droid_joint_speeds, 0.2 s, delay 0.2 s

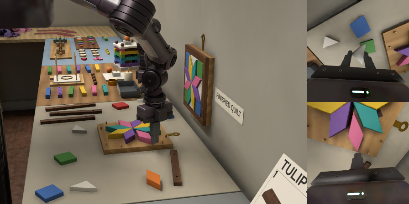R joints 67 27 -108 82 -58 -17 -150, 435 -124 44, 1 0 -100, 92 39 1, 0. L joints 73 37 -110 79 -57 -8 -76, 483 218 73, 0 0 -100, -48 -87 0, 37. Torso joints 891. Base. Camera 151 -1359 600, 21 92 -32, 98 -22 1

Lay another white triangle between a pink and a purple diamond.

[-0.02, -0.07, 0.01, -0.01, -0.02, -0.03, 0.06, 1.00, -0.13, -0.16, 0.20, -0.07, -0.13, -0.12, 0.80, 0.72, 0.000, 0.000, 0.000, 0.00]
